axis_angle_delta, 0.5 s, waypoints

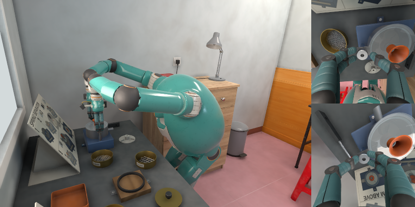R 510 -96 911, 0 0 -100, 25 97 0, 17, tips 0 -18 145, 12 17 146, -12 17 146. L 486 54 912, 0 0 -100, 0 -100 0, 31, tips 0 25 145, 12 -23 146, -12 -23 146. Base. Camera 500 985 1348, -30 -90 -33, -95 31 2

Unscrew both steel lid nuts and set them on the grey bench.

right position: 0.2 0.0 0.1; rotation: 0.00 0.00 1.00 64.2; gripper: 0.3; thumb: 0.0 1.3 -0.5; index: 0.0 -1.0 -0.3; middle: 0.0 -0.9 -0.3
left position: -0.1 0.1 0.0; rotation: 0.00 0.00 -1.00 64.2; gripper: 3.1; thumb: 0.0 0.0 0.0; index: 0.0 0.0 0.0; middle: 0.0 0.0 0.0
base: 0.0 0.0 0.0
